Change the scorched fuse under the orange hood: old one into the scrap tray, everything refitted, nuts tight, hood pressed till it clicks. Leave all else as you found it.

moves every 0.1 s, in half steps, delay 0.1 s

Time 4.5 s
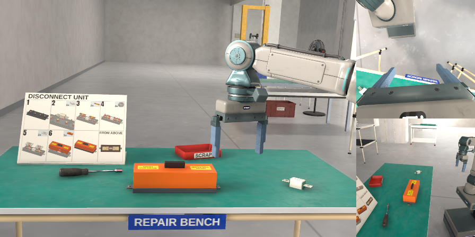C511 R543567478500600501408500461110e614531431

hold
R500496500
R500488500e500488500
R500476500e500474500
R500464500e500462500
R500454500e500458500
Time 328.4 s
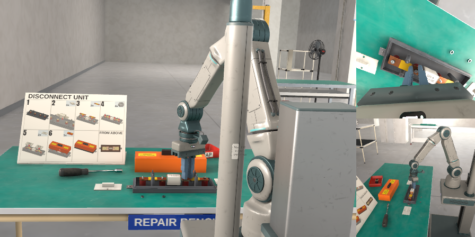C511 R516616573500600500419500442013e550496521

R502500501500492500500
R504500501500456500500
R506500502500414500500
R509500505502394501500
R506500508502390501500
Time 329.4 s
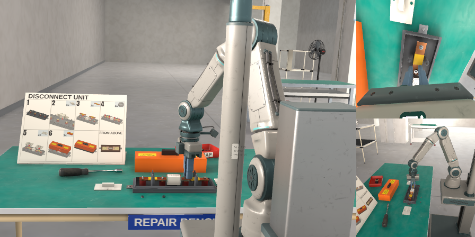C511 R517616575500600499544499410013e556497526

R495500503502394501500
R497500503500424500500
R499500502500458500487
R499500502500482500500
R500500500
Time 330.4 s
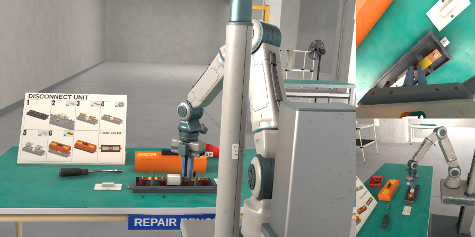C511 R516616576500600500580500440009e560498529

R504500493498616499500
R502500494498616499500
R501500493498616499500
R498500493498616499500
R498500493500616500500
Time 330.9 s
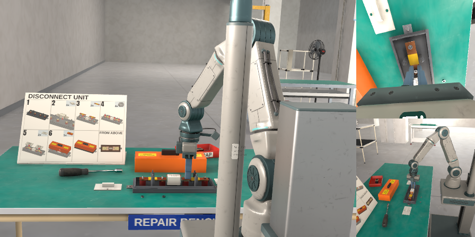C511 R517616574500600500488500401009e555497524

R497500495500614500500
R495500496500608500500
R497500497498570499500
hold
R500500500500504500500
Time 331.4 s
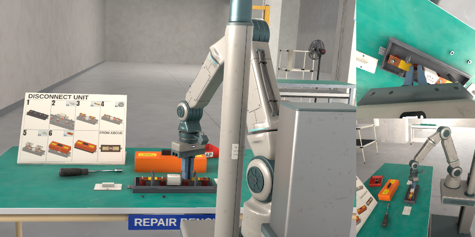C511 R516616573500600500419500442009e550496521

hold
hold
R500500500500500500510
R500500500500500500504
R500500500500492500500
R502500501500454500500
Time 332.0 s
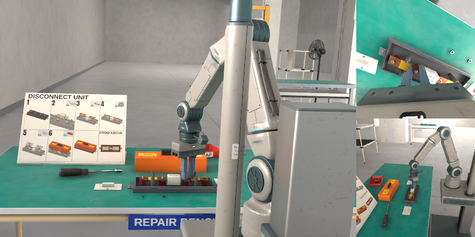C511 R516616573500600500418500442013e550496521

R505500504500414500500
R506500505500394503500
R505500507500390503500
R502500507500390500500
R499500507500388500500
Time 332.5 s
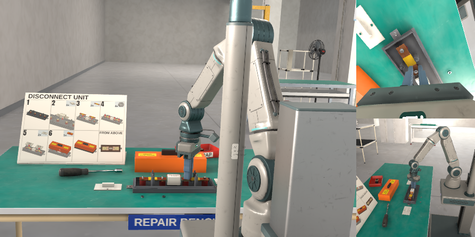C511 R517616574500600500476500403013e554496523

R495500506502388501500
R495498506502390501500e511504512
R495500503500390500500
R495500503500394500500
R499500502500424500500
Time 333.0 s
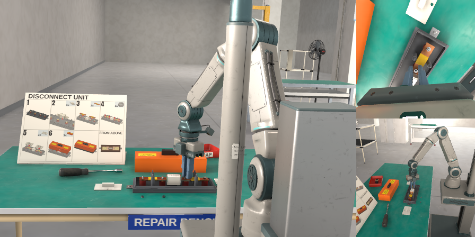C511 R516616575500600500569500428013e558498527

R499498502502458501487
R500500500500482500500
hold
hold
hold
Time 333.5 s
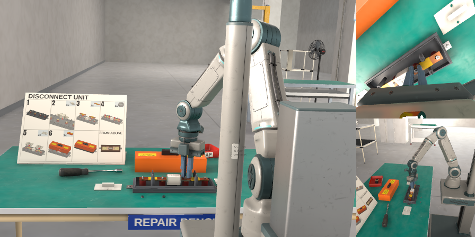C511 R516616576500600500591499459009e560498529

hold
R501500498500538500500
R504500498500576500500
R503502497500592500500
R503502497500592500500
R503502497498592499500
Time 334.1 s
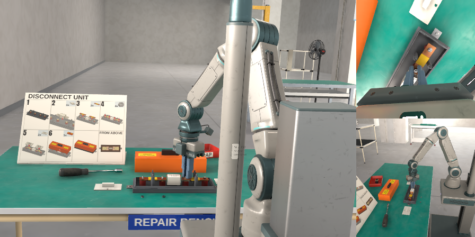C511 R516616575500600500559500420009e558498527

R501502496498592499500
R501502496498592499500
R501502496501588498500
R500502497500556500500
R500500500500522500500
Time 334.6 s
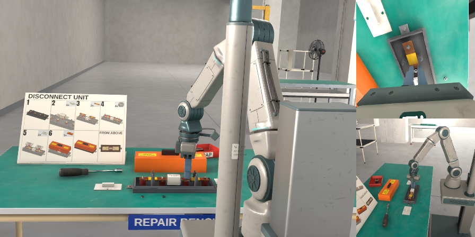C511 R516616574500600501485501401009e554497524

hold
hold
R500500500498526499500
R500502497498552499500
R500502497500560500500
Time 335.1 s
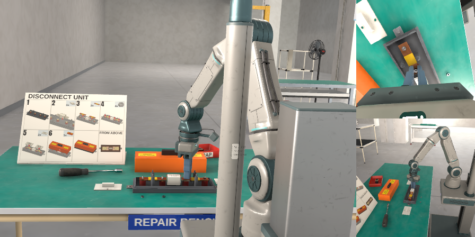C511 R516616574500600499470500405009e553497523

R498502499500552500500
R500500500500532500500
R500500500
hold
hold
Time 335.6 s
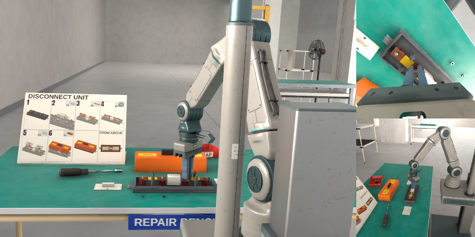C511 R516616574500600500443500418010e551496522

R500500500500502500510
R502500501500502500503
R500494500500500500500
R500482500500498500500
R495468496500494500503
